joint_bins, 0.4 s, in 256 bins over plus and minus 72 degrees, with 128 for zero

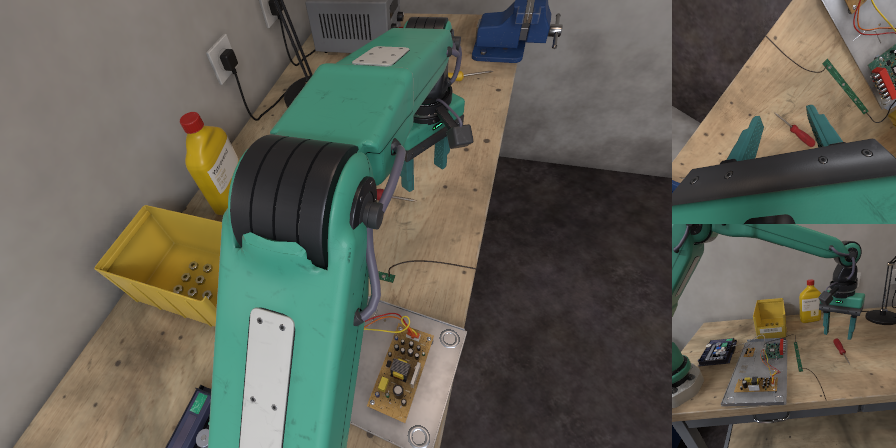R joints 0 36 73 71 -57, 554 4 171, -1 0 -100, -84 55 1, 61. Camera 92 -101 658, 52 34 -78, 35 -92 -16

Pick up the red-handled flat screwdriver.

117 152 106 127 103 123
